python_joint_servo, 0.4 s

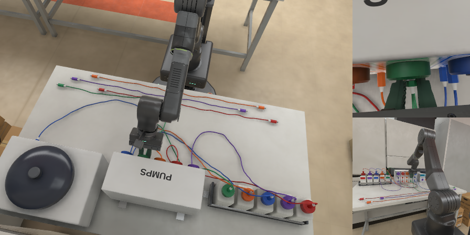R joints -1 38 74 0 40 0, 704 -60 95, 46 0 -89, 1 -100 0, 14. Torso joints 347. Base. Camera 968 61 972, -46 -4 -89, -20 98 6
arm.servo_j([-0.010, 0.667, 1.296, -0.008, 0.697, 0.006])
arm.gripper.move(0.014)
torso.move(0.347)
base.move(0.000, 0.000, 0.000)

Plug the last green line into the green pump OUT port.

arm.servo_j([-0.010, 0.662, 1.301, -0.008, 0.697, 0.006])
arm.gripper.move(0.029)
base.move(0.001, 0.000, 0.000)
